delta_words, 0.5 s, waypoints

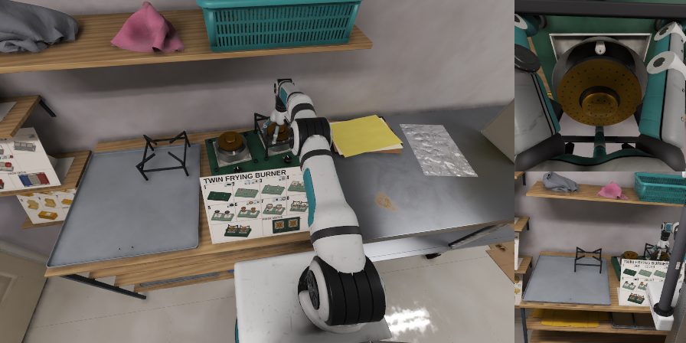R 112 774 811, 0 100 0, -80 0 60, 158, tips 0 -110 129, 108 -35 134, 59 80 143, -58 77 145, -99 -31 141. Base. Camera 896, 0 81 59, 100 0 0

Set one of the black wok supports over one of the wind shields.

R left 1 down 3 tipaway 0t500469467i515496479m523519469r485529468l478489472 B500500500
